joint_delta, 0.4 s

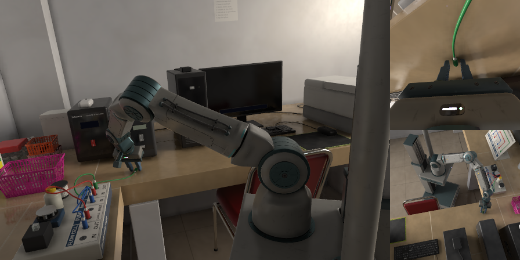R joints -6 59 -43 80 16 36 53, 654 -304 18, 8 -48 -87, 99 17 0, 27. Torso joints 457. Base. Camera 69 629 486, 29 -91 -29, -96 -28 -8

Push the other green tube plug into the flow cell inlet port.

R506507506494503499498500
